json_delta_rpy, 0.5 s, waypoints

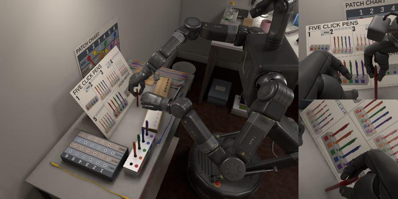R 624 55 881, 1 0 -100, 96 26 1, 8, tips 15 35 125, 24 59 126, 7 58 126, -10 41 66, -22 39 60. L 553 157 942, 33 -57 -75, -92 -2 -40, 11, tips 15 -28 124, 16 -65 126, 7 -43 74, -10 -40 66, -22 -39 59. Base. Camera 441 916 1695, 10 -71 -70, -99 -14 0

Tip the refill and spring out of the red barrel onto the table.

{"right": {"position": {"x": -0.3, "y": 0.3, "z": 0.7}, "rotation": {"roll": 0.0, "pitch": -0.1, "yaw": 0.0}, "grip": 0.00, "thumb": {"thumb_x": 0.0, "thumb_y": 6.0, "thumb_z": 0.0}, "index": {"index_x": 0.0, "index_y": -6.0, "index_z": 0.0}, "middle": {"middle_x": 0.0, "middle_y": -6.0, "middle_z": 0.0}, "ring": {"ring_x": 0.0, "ring_y": -0.1, "ring_z": -0.3}, "little": {"little_x": 0.6, "little_y": 0.1, "little_z": -0.9}}, "left": {"position": {"x": 0.0, "y": 0.0, "z": -0.1}, "rotation": {"roll": 0.1, "pitch": 0.0, "yaw": -0.1}, "grip": 0.12, "thumb": {"thumb_x": 0.0, "thumb_y": 1.0, "thumb_z": 1.0}, "index": {"index_x": -0.1, "index_y": 0.1, "index_z": 0.0}, "middle": {"middle_x": 0.0, "middle_y": 0.0, "middle_z": 0.1}, "ring": {"ring_x": 0.0, "ring_y": -1.1, "ring_z": -0.6}, "little": {"little_x": 0.1, "little_y": 0.0, "little_z": 0.0}}, "base": {"forward": 0.0, "left": -0.1, "turn_left": 0.0}}
